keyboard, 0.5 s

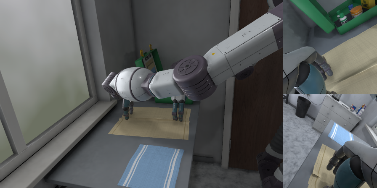R 157 516 978, -1 100 -1, -37 -1 -93, 42, tips 21 26 153, 30 89 155, 6 89 155. L -122 524 1057, 0 100 -1, -16 -1 -99, 42, tips 21 -27 153, 30 -90 155, 5 -88 155. Base. Camera 560, -3 36 93, 100 9 0

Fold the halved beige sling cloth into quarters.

R> a7 f1 w5 x2 thumb 1 2 1 index 0 -1 0 L> d8 f1 s2 x1 index 0 1 0
